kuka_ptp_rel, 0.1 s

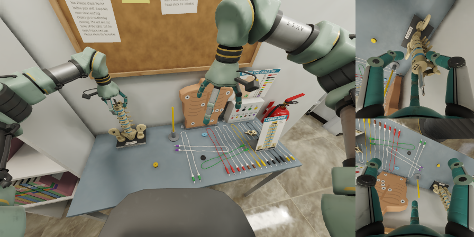R joints 110 32 -78 105 -118 135 118, 432 -133 1220, 0 0 -100, 0 100 0, 142, tips 0 -82 147, 71 41 147, -71 41 147. L joints 99 40 -94 73 -122 111 66, 602 308 1080, 5 1 -100, 35 94 2, 55, tips 0 36 146, 30 -17 146, -32 -18 146. Torso joints 431. Base. Camera 110 -1 1470, 72 -1 -69, -2 -100 0

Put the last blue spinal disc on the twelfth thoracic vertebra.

L: PTP_REL {A1 0.76, A2 -0.14, A3 -0.21, A4 -0.45, A5 0.14, A6 0.65, A7 -0.64}
L: GRIP(55.4)
